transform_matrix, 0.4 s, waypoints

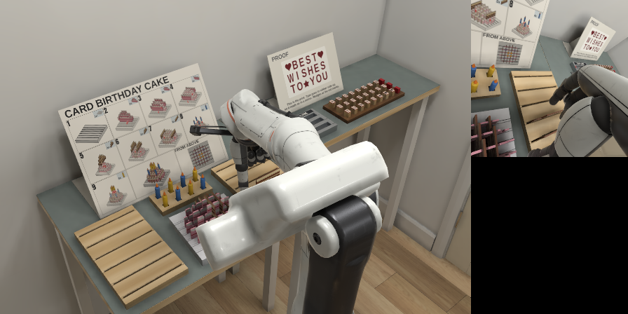R 556 -228 123, -7 -1 -100, 71 -70 -4, 64, tips 21 8 177, 21 125 178, 9 62 105, -14 57 94, -30 55 85. Base. Camera -234 387 973, 63 -46 -62, -59 -81 0
matrix: 0.703 0.708 -0.072 0.556 0.709 -0.705 -0.011 -0.228 -0.059 -0.043 -0.997 0.123; gripper: 0.064; thumb: 0.021 0.008 0.177; index: 0.021 0.125 0.178; middle: 0.009 0.062 0.105; ring: -0.014 0.057 0.094; little: -0.030 0.055 0.085
base: 0.000 0.000 0.000

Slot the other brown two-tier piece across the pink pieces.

matrix: 0.947 0.291 -0.139 0.567 0.292 -0.956 -0.016 -0.283 -0.138 -0.025 -0.990 0.114; index: 0.021 0.124 0.178; little: -0.030 0.056 0.085
